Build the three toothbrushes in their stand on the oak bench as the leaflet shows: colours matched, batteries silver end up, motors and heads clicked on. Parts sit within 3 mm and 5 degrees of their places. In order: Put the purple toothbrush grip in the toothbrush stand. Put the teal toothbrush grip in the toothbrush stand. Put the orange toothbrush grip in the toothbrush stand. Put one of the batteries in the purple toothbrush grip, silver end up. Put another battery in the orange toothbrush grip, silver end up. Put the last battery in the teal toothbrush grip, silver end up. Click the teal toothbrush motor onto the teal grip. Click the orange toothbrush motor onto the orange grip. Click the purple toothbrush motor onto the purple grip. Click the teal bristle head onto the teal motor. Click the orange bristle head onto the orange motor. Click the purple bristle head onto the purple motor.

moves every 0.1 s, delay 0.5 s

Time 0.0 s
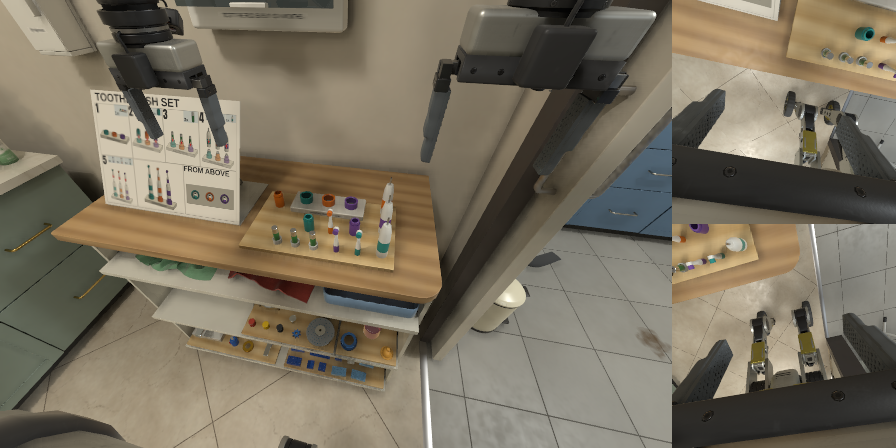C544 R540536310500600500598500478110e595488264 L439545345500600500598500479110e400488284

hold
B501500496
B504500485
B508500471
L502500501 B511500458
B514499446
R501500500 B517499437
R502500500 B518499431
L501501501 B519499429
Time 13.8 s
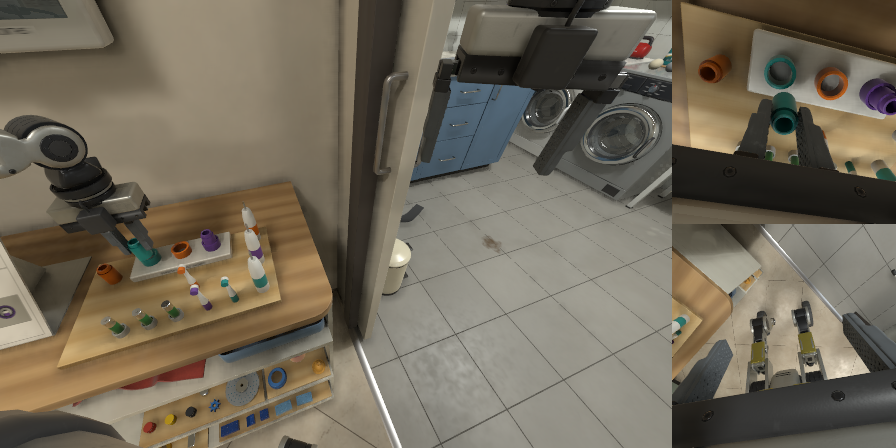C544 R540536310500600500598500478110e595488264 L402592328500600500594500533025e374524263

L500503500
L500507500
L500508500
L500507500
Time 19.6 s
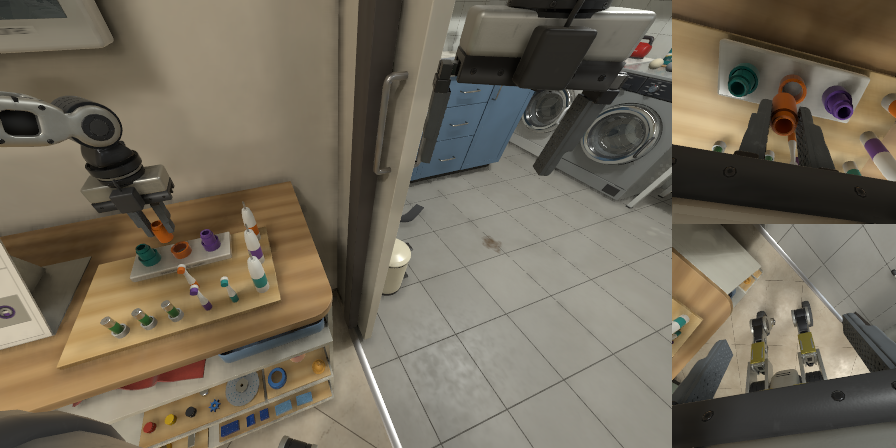C544 R540536310500600500598500478110e595488264 L413592336500600500594500533025e384507278

L500503500
L500506500
L500507501
L500506501
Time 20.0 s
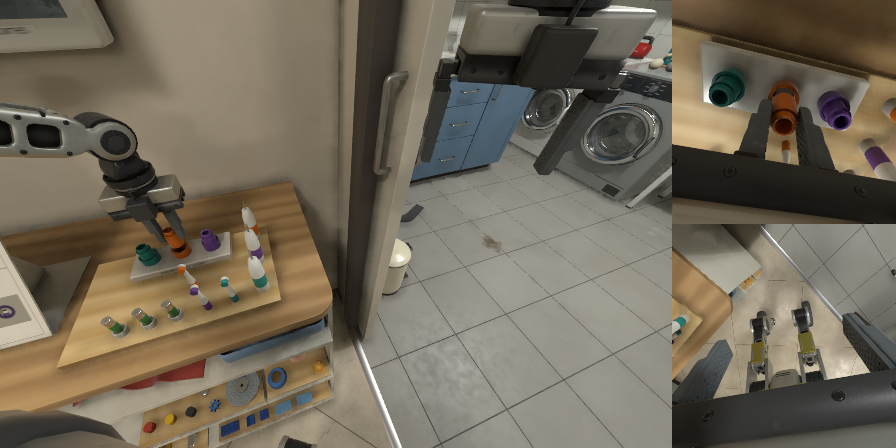C544 R540536310500600500598500478110e595488264 L413595337500600500594500533025e384508279

L500507500
L500510499
L500512500
L500510501
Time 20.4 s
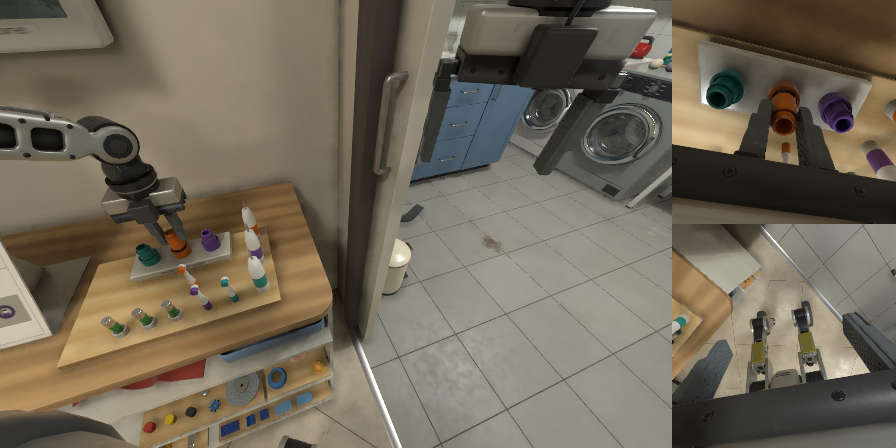C544 R540536310500600500598500478110e595488264 L414597337500600500594500533025e384508280

L500504500
L500501500
hold
hold
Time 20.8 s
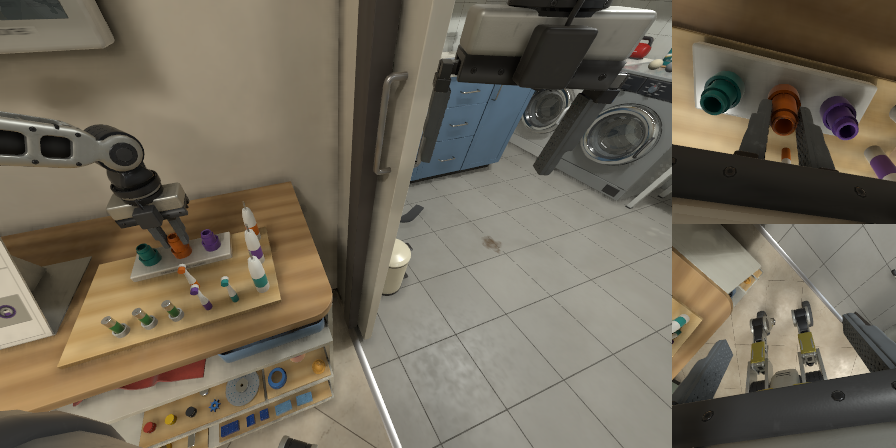C544 R540536310500600500598500478110e595488265 L414601337500600501594500533025e385509281

L500501500500500500515
hold
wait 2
L500497499
L501488498
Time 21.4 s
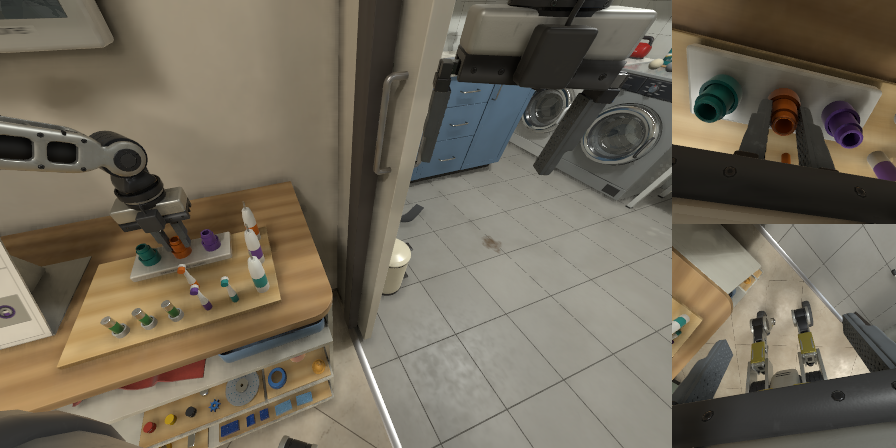C544 R540536310500600500598500478110e595488264 L414602337500600500594500533025e385509282

L502480494
L505476484
L508476474
L510480467
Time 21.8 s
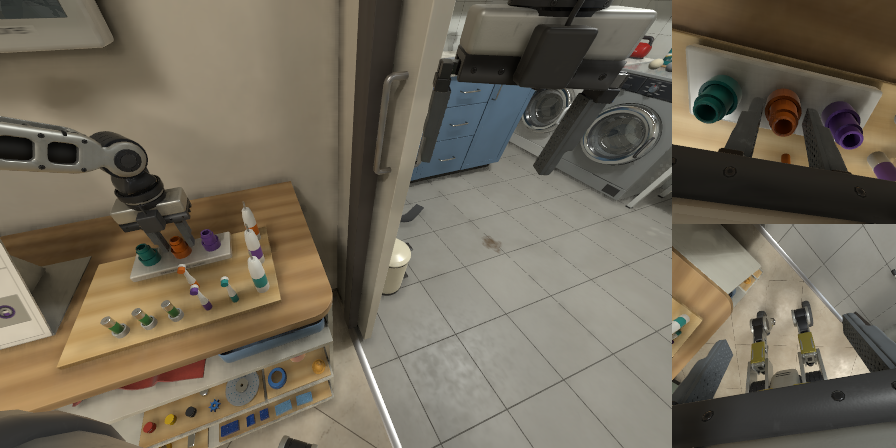C544 R540536310500600500598500478110e595488264 L414602337500600500594500533040e385510282

L512485462499500500490e488500472
L514491457e494489474
L514496455e499480476
L512505458
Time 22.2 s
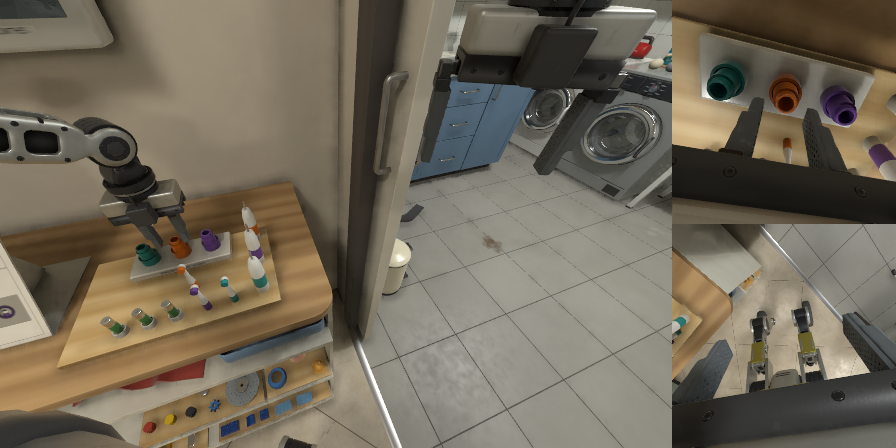C544 R540536310500600500598500478110e595488264 L415593332500600501594500533040e381509273

L510513464
L506518478
L502519492
L501513498
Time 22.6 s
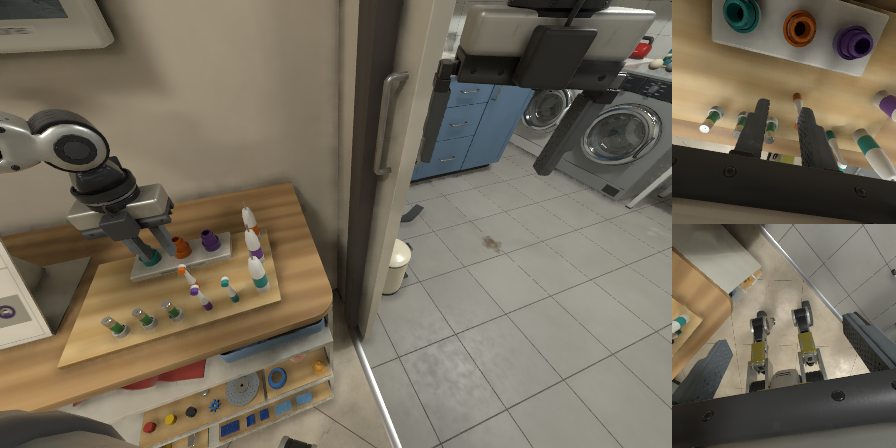C544 R540536310500600500598500478110e595488264 L421588314500600501594500533030e377506261

hold
L500500500
hold
hold
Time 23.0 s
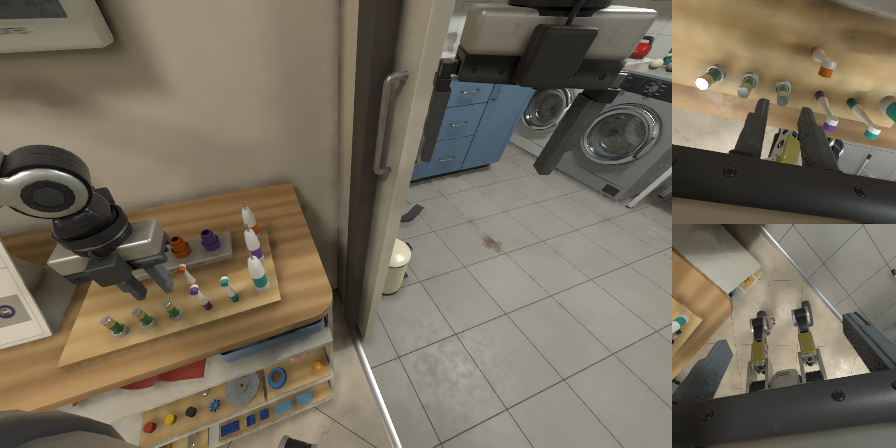C544 R540536310500600500598500478110e595488264 L424592302500600500594500533030e378503259

L499506500
L499512500
L500513500
L500510500
L500506500
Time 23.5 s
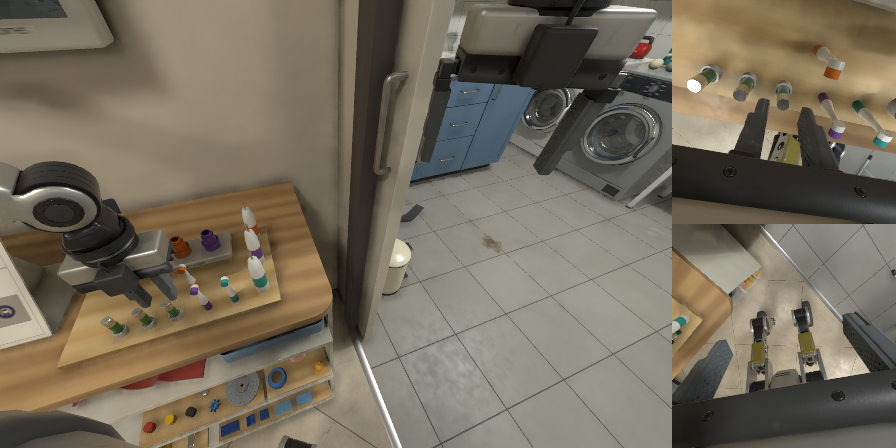C544 R540536310500600500598500478110e595488264 L425596302500600500594500533030e377505260

hold
hold
L500500500500500500470
hold
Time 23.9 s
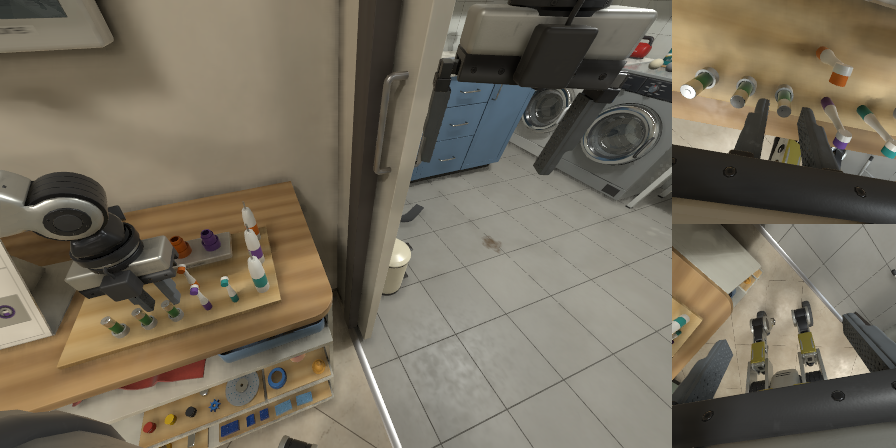C544 R540536310500600500598500478110e595488264 L424600302500600500594500533030e376509262

hold
hold
L500498500
L500489500
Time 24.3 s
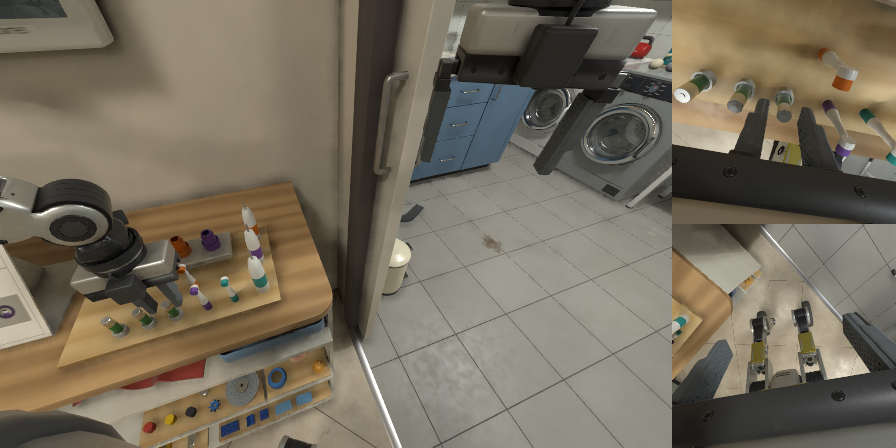C544 R540536310500600500598500478110e595488264 L424601302500600500594500533030e376510262

L500478500
L501467500
L500461501
L501464509
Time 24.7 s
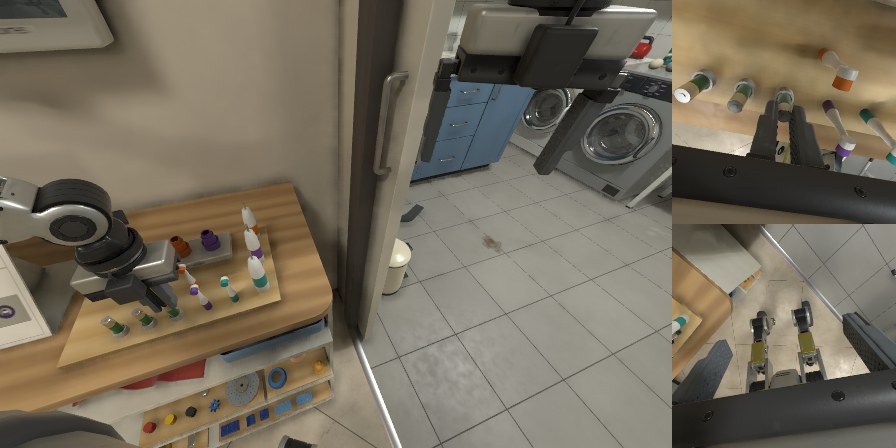C544 R540536310500600500598500478110e595488264 L424601302500600500594500533013e376509262

L502471520
L503480533e500509520
L503487543e505507531
L503493548e514498537
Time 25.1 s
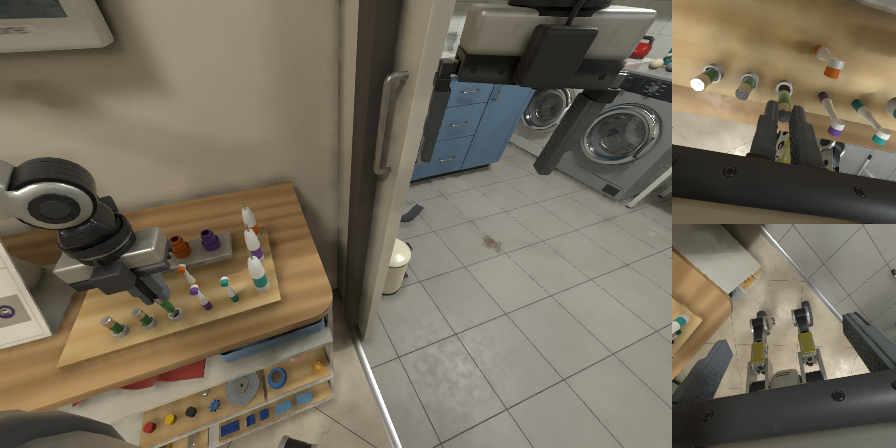C544 R540536310500600500598500478110e595488264 L424592302500600500594500533013e378502259

L505498550
L506504550
L505509547
L503514534
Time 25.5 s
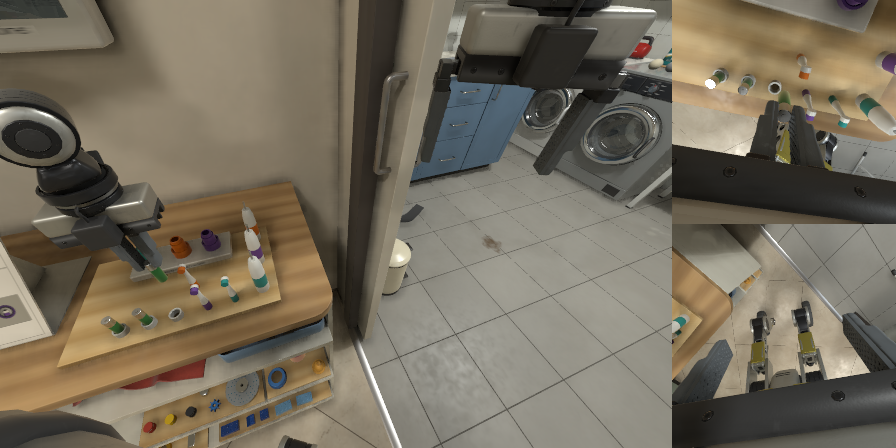C544 R540536310500600500598500478110e595488264 L425579310500600500594500533013e379501260

L502516520
L500510510
hold
L500500500
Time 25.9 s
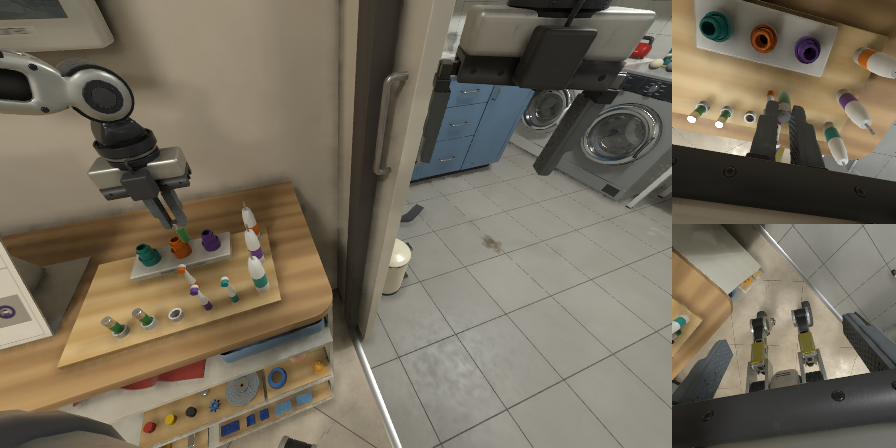C544 R540536310500600500598500478110e595488264 L427578331500600499594501533013e388498277

hold
hold
L500503500
L499506500
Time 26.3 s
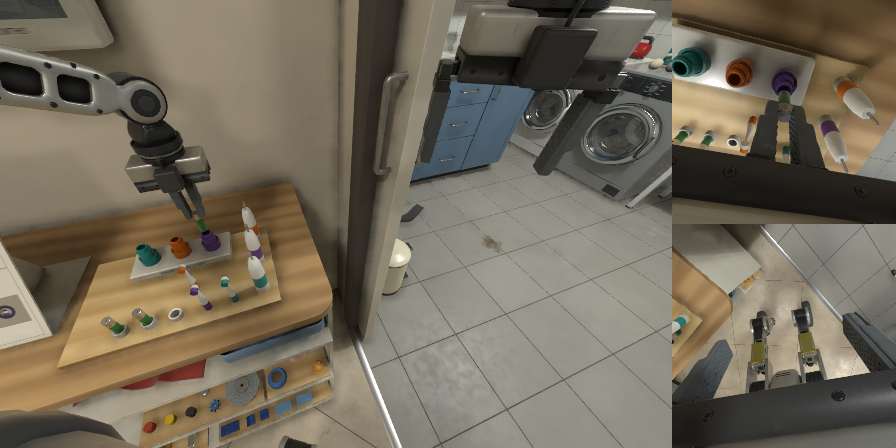C544 R540536310500600500598500478110e595488264 L428584342500600499594500533013e394499286

L499507500
L500508500
L500511500
L500515500
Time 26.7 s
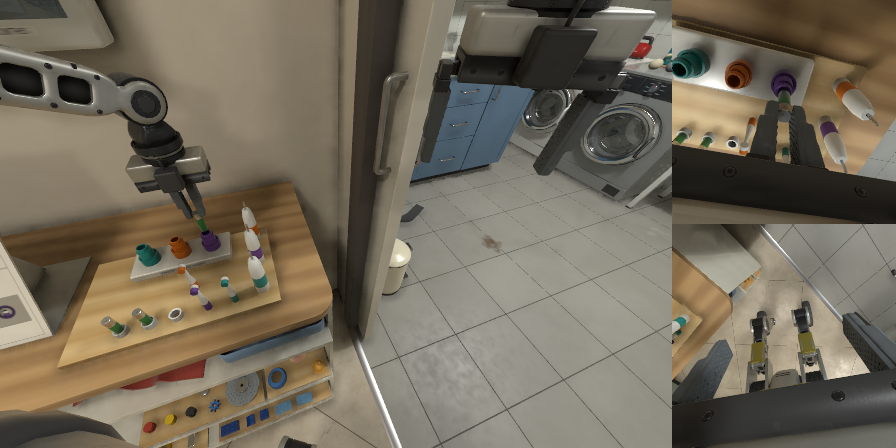C544 R540536310500600500598500478110e595488264 L428584342500600500594500533013e394499286

L500518500
L500518500
L500513500
L500507500
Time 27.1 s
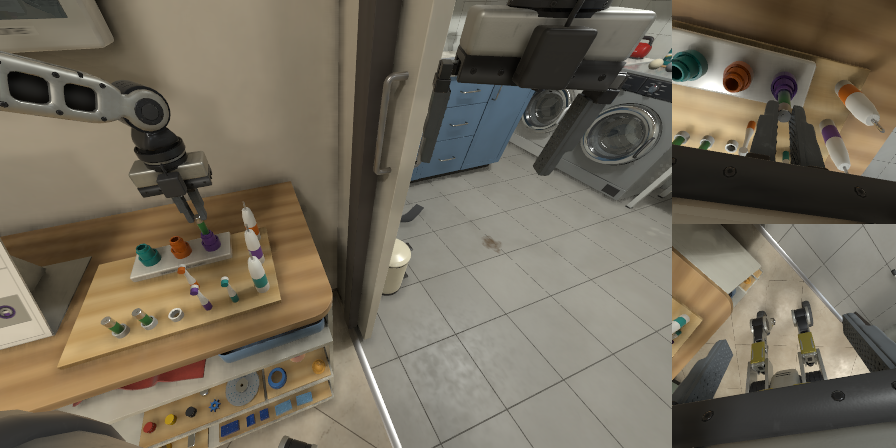C544 R540536310500600500598500478110e595488264 L428587342500600500594500533013e394499287

L500503500
hold
hold
L500501500500500500515
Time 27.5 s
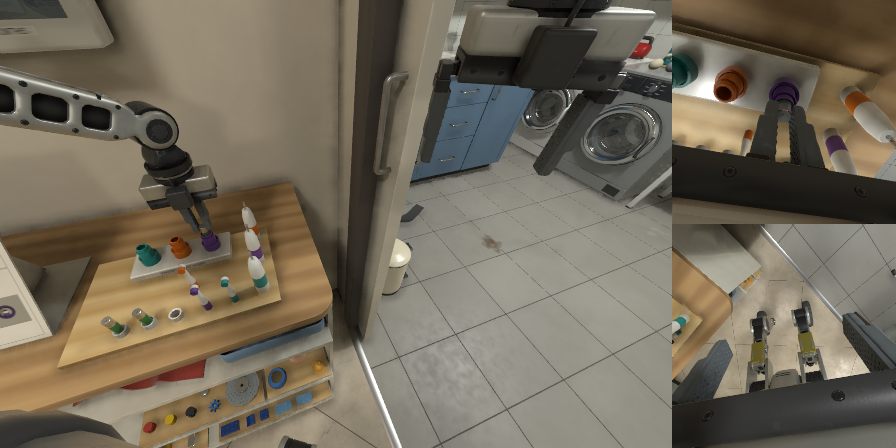C544 R540536310500600500598500478110e595488264 L428595342500600500594500533013e395502290

hold
hold
hold
L500495498
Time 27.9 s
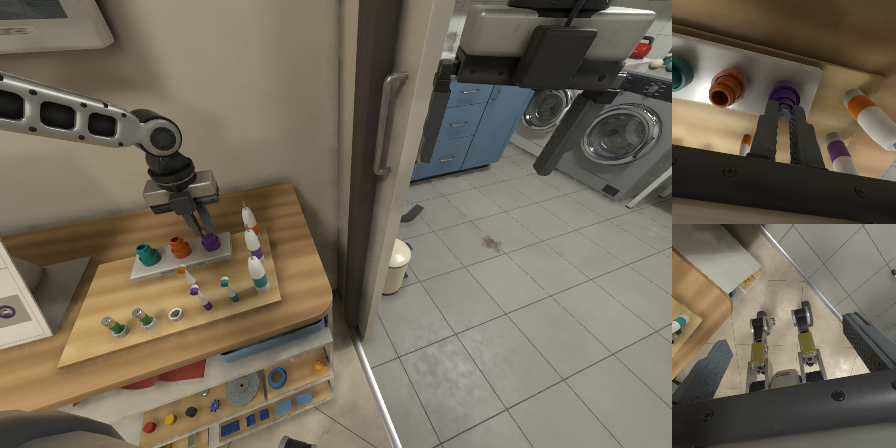C544 R540536310500600500598500478110e595488264 L428596342500600500594500533013e395503291

L498486495
L495481486
L491481472
L488486464
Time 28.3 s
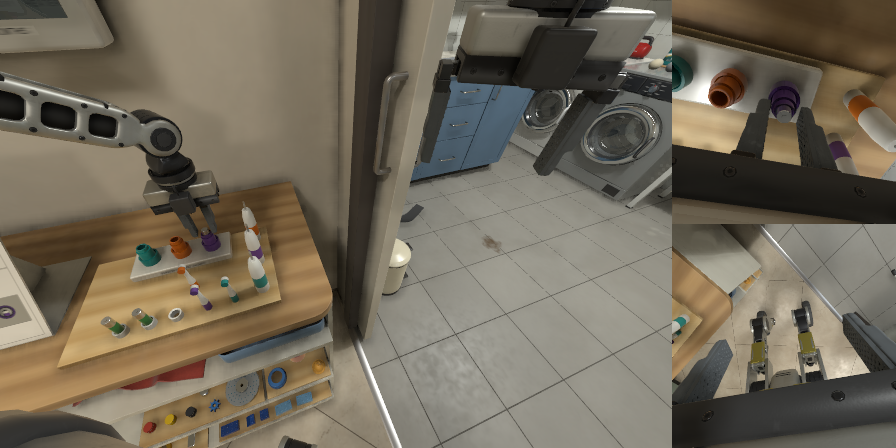C544 R540536310500600500598500478110e595488264 L428596342500600500594500533028e395503291

L487493463
L488498465e473522464
L490500467499500500503e478522467
L491502468e490500472
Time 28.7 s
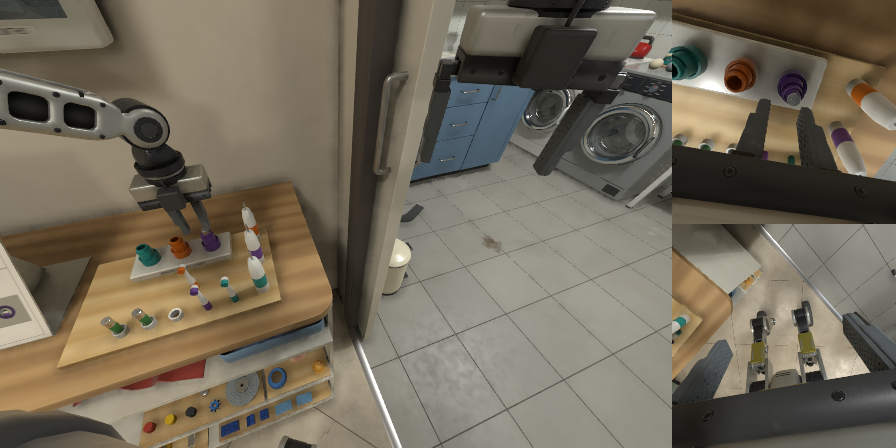C544 R540536310500600500598500478110e595488264 L426590337500600500594500533028e392501286

L490502469500500501500e500480475
L489504467e502477473
L488510464e503478473
L488515466
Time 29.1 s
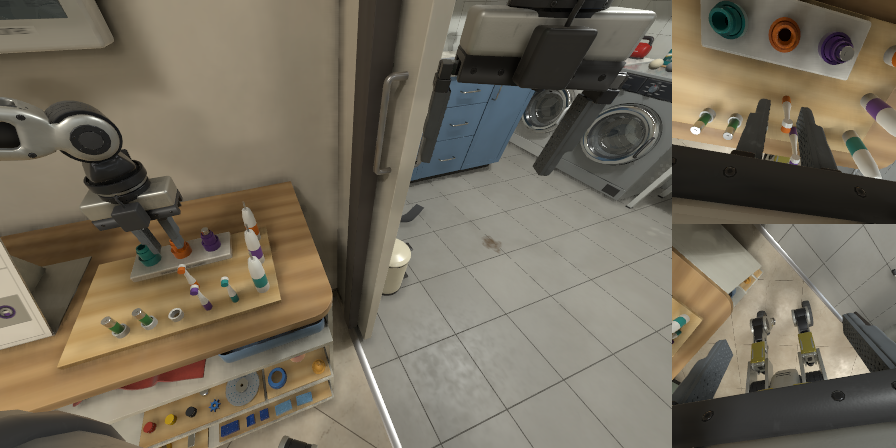C544 R540536310500600500598500478110e595488264 L421587320501600500594499533031e378508266

L492518476
L496516487499500500500
L498509495
hold
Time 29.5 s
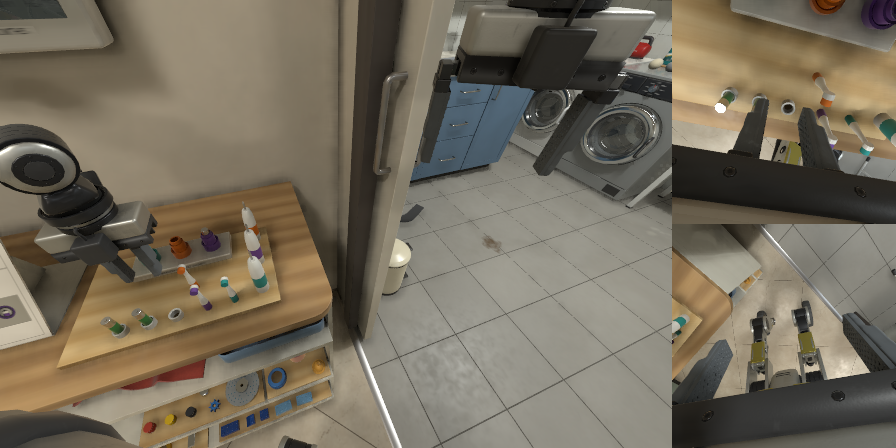C544 R540536310500600500598500478110e595488264 L417589307500600501594500533031e378502257

hold
L500506500
L500512500
L500513500
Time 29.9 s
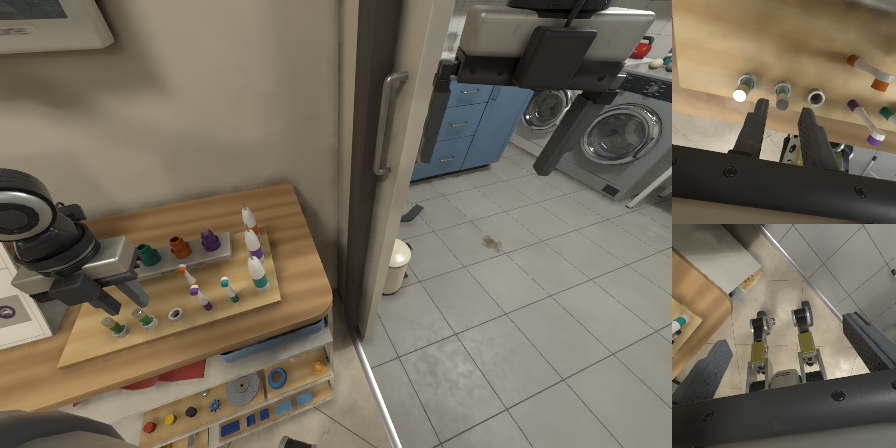C544 R540536310500600500598500478110e595488264 L414596298500600500594500533031e379497252

L500511500
L500506500
hold
hold
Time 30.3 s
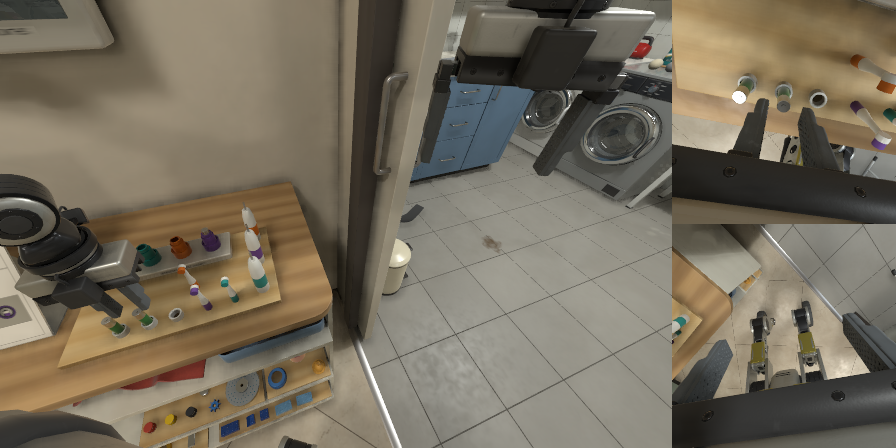C544 R540536310500600500598500478110e595488264 L414598298500600500594500533031e379498253

L500500500500500500469
hold
hold
hold
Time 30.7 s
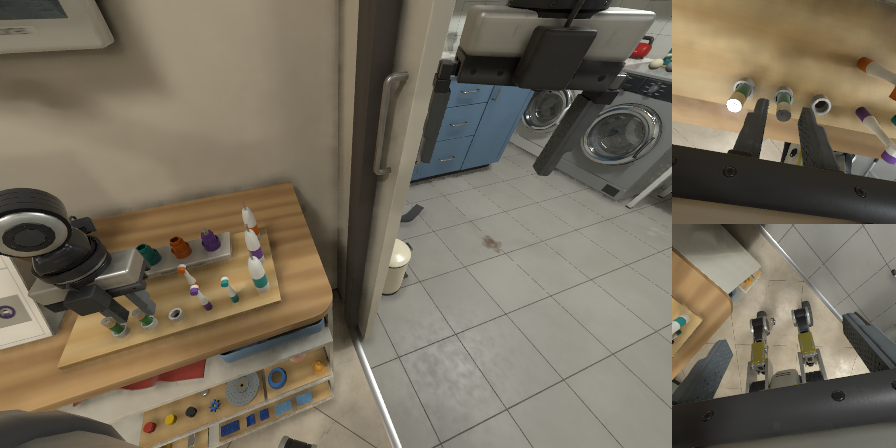C544 R540536310500600500598500478110e595488264 L414602298500600500594500533031e378501255

L500494500
L500484501
L500476505
L500474510
L499476520
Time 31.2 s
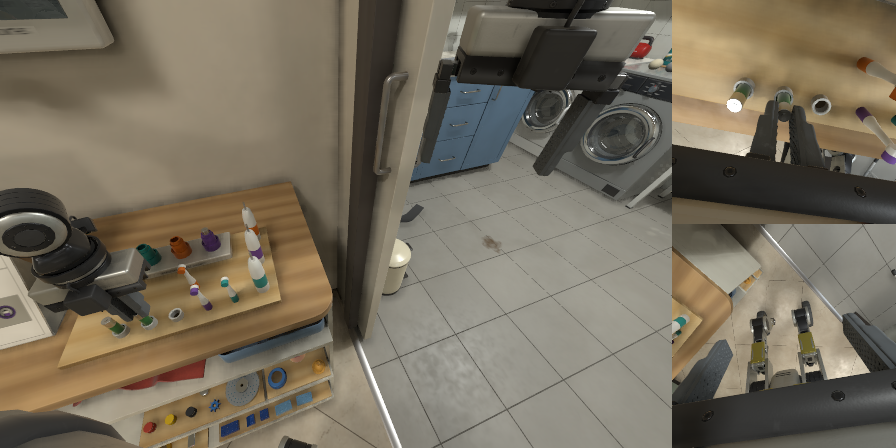C544 R540536310500600500598500478110e595488264 L414602298500600500594500533013e378501255

L499478530
L500482538
L500486544e494528526
L500490544e496531529
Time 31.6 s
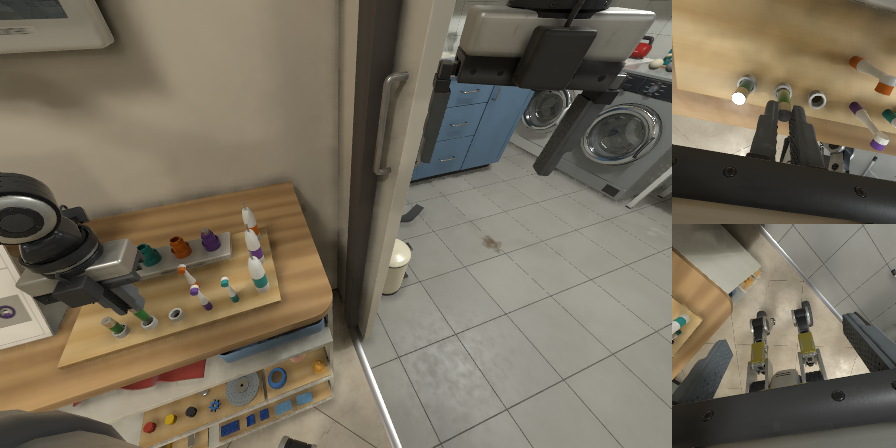C544 R540536310500600500598500478110e595488264 L414594299500600500594500533013e379497252

L500495539e501521528
L499497535e510497527
L500499531
L501502527
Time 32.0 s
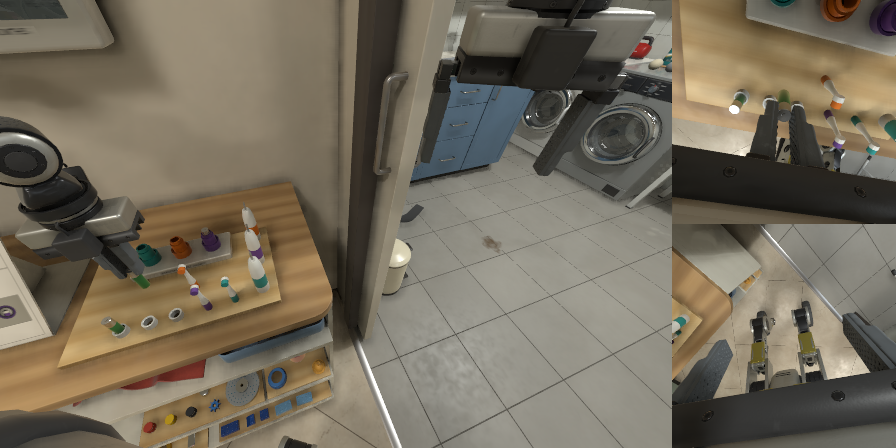C544 R540536310500600500598500478110e595488264 L414585311500600500594500533013e378502256

L501504519
L501503509
hold
hold
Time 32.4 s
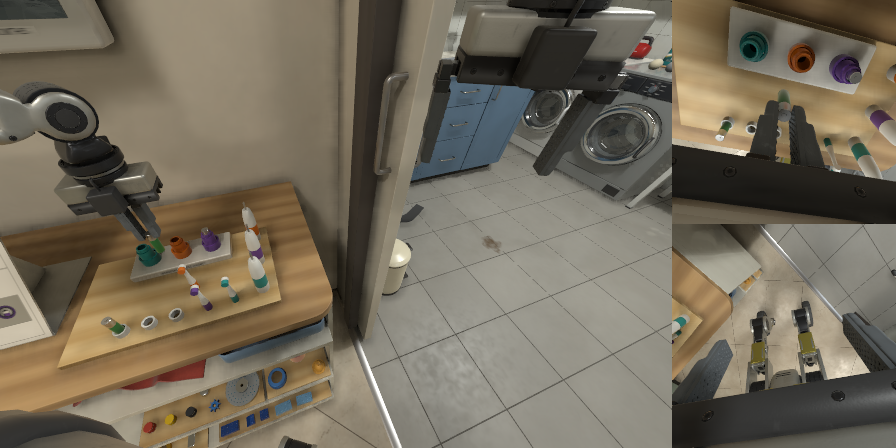C544 R540536310500600500598500478110e595488264 L413583330500600499594500533013e381507271

hold
L500502500
L501505500
L501507500
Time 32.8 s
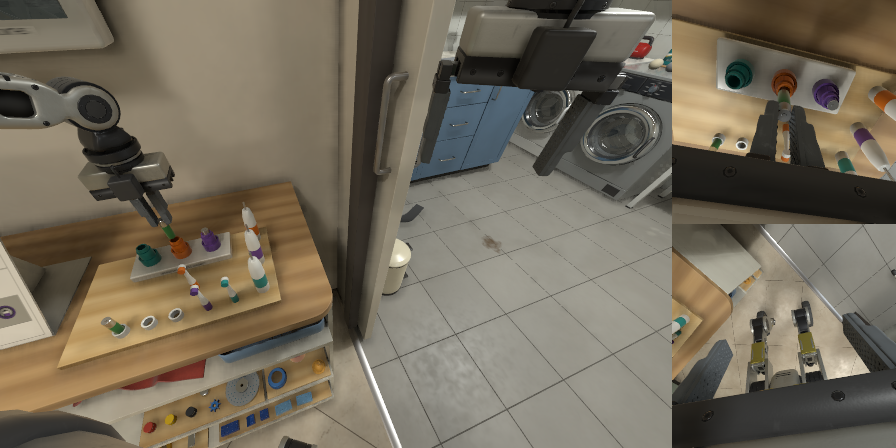C544 R540536310500600500598500478110e595488264 L414584337500600500594500533013e383505276

L500508500
L500512500
L500516500
L500517500
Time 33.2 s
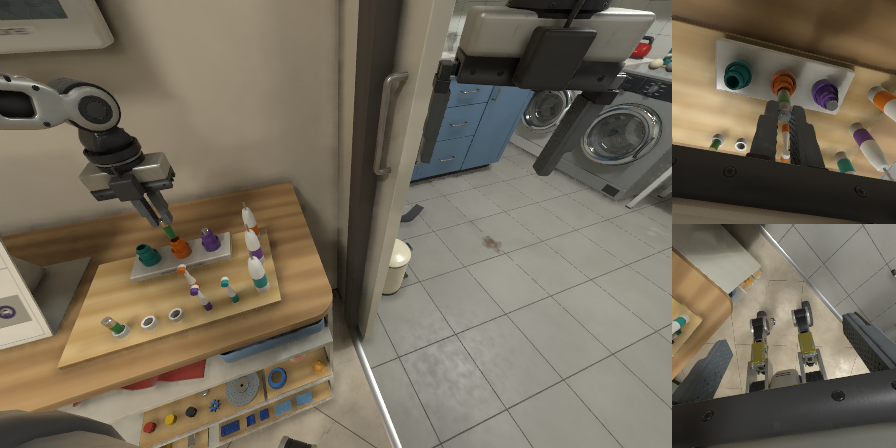C544 R540536310500600500598500478110e595488264 L414584337500600500594500533013e383505276

L500516500
L500512500
L500507501
L500503500
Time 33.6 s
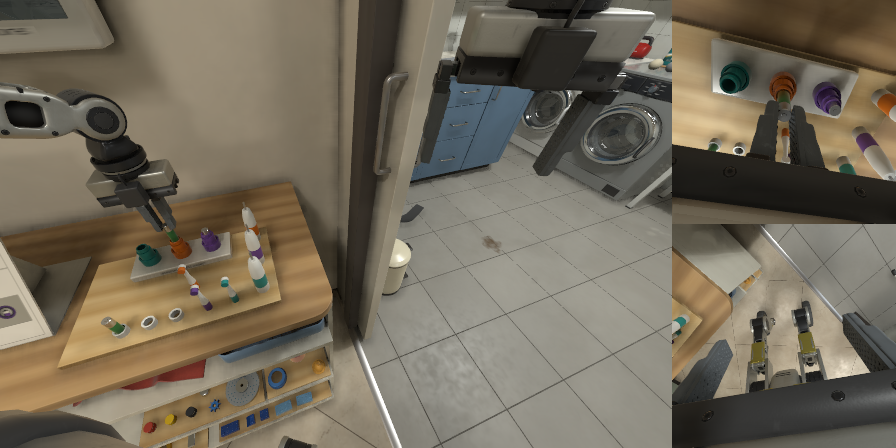C544 R540536310500600500598500478110e595488264 L414589337500600500594500533013e384506277

L500501500
hold
hold
L500500500500500500515
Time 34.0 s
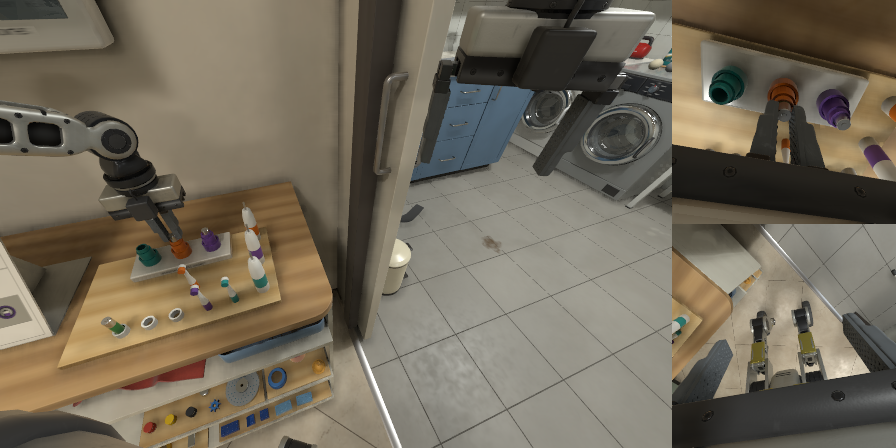C544 R540536310500600500598500478110e595488264 L414595337500600500594500533013e384507279

hold
hold
hold
L499496497
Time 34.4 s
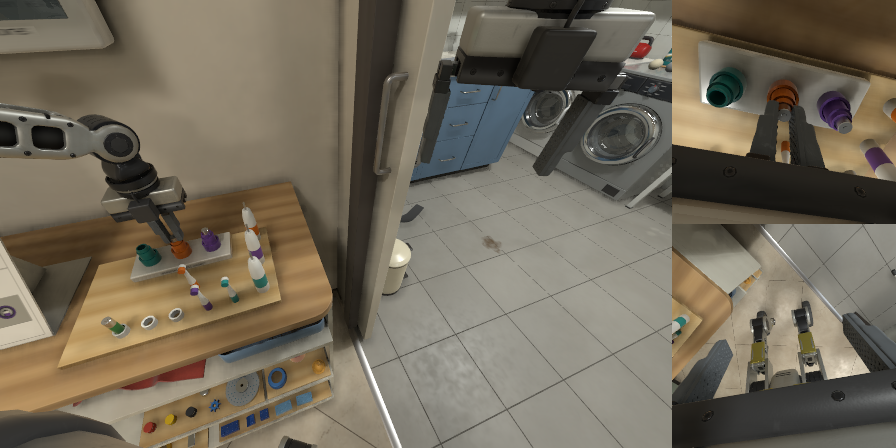C544 R540536310500600500598500478110e595488264 L414596337500600500594500533013e385508280

L498488491
L496487485
L494493479e482518474
L494498476e482523473
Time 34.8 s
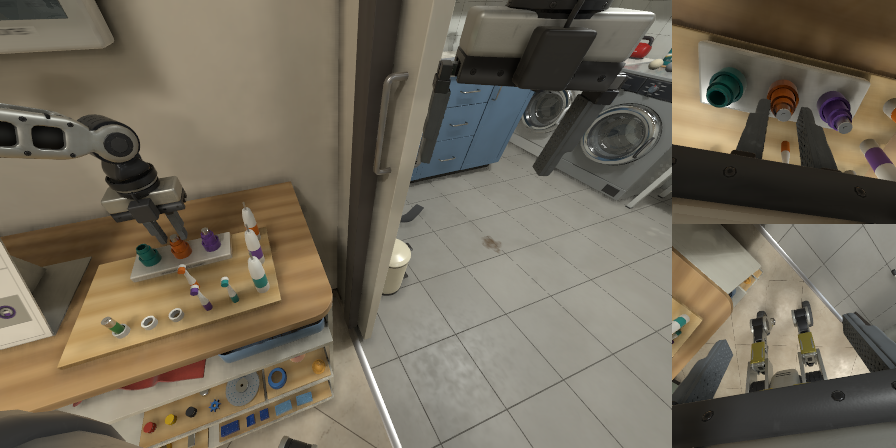C544 R540536310500600500598500478110e595488264 L414596337500600500594500533028e385508280

L495500476e488511476
L495500475500500501503e496488480
L493500468e505463480
L490499461
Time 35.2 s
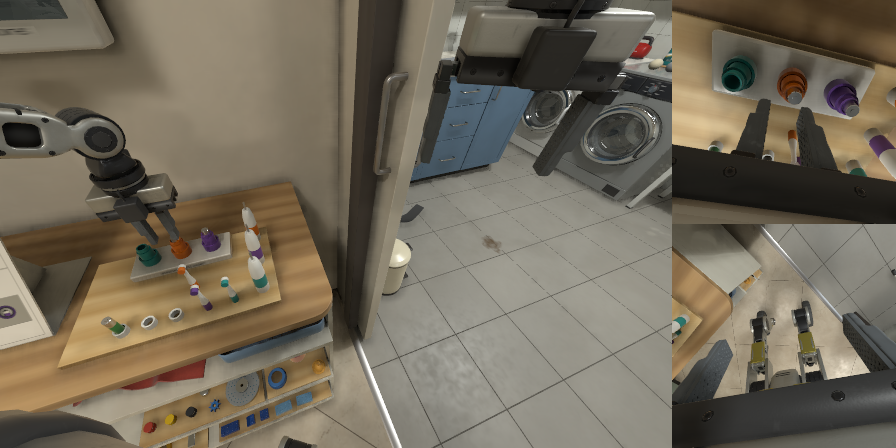C544 R540536310500600500598500478110e595488264 L412592332500600500594500533028e381509275

L488500456
L487502451
L488506455
L492512468
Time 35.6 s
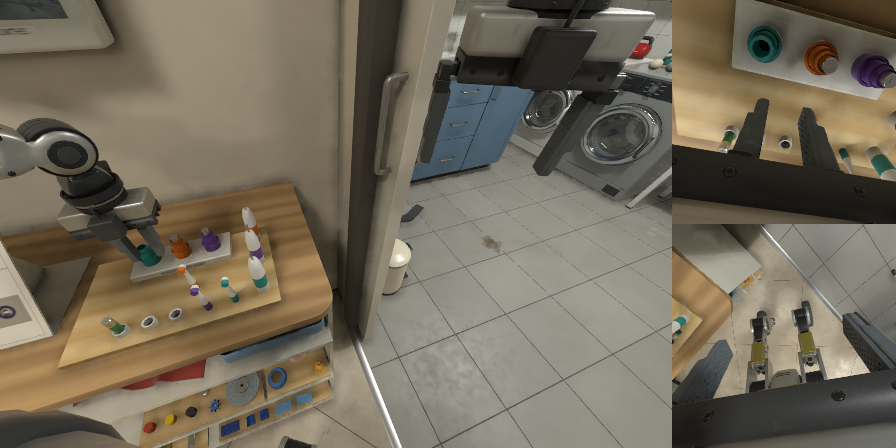C544 R540536310500600500598500478110e595488264 L410592321500600501594500533031e376512264

L496512483
L498506494
hold
hold
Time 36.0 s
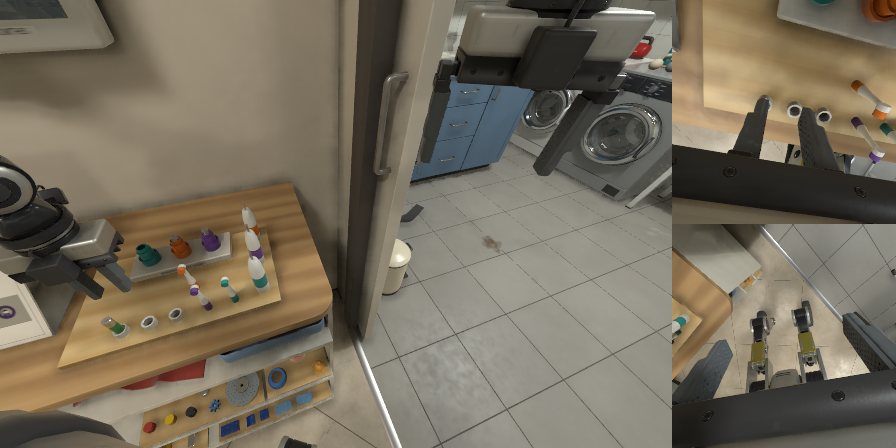C544 R540536310500600500598500478110e595488265 L404593299500600501594500533031e382491248

hold
L499507500
L499513500
L499514500
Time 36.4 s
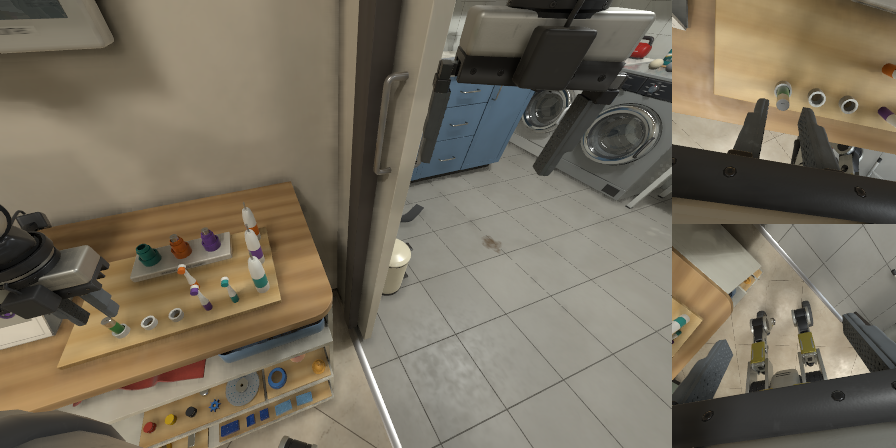C544 R540536310500600500598500478110e595488264 L403596294500600500594500533031e382490247

L500511500
hold
L500502499
hold
L500500500500500499469
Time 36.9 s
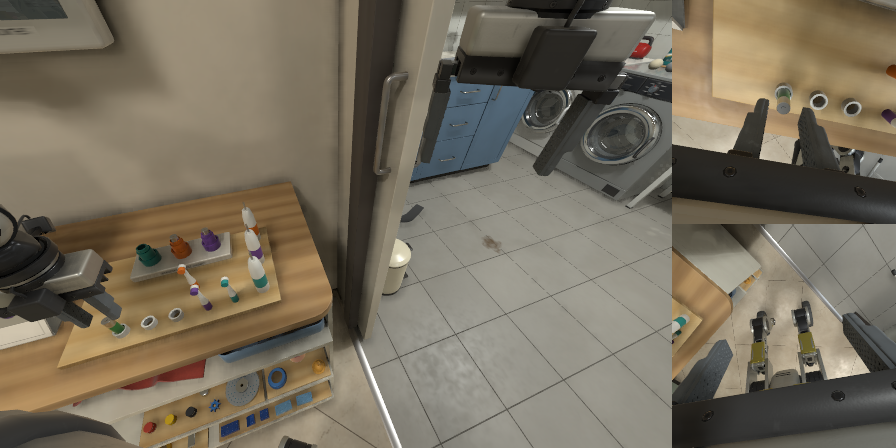C544 R540536310500600500598500478110e595488264 L403599294500600500594500533031e381493250

hold
hold
hold
L500494500
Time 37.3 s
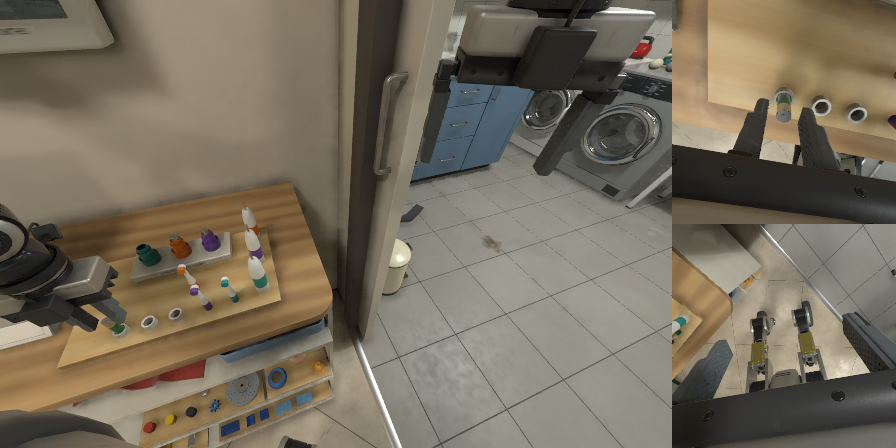C544 R540536310500600500598500478110e595488264 L403602294500600500594500533031e380494250

L500484500
L500476504
L499473511
L497475521
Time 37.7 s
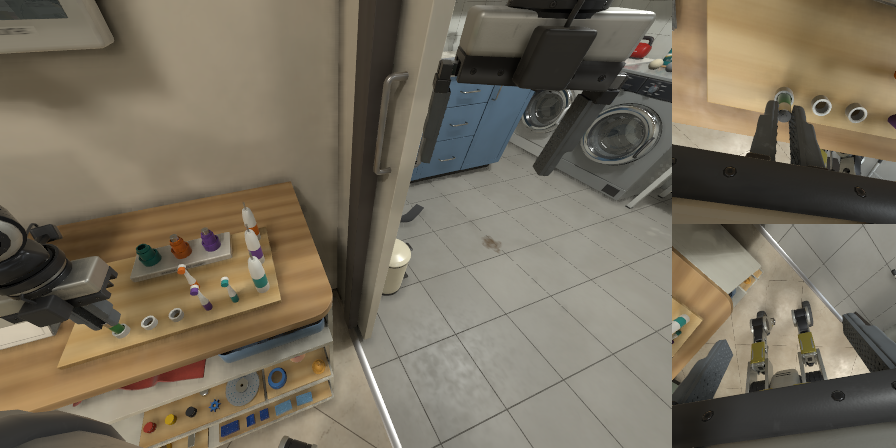C544 R540536310500600500598500478110e595488264 L403602294500600500594500533013e380494250

L496478531
L496482539
L496486544
L495490547
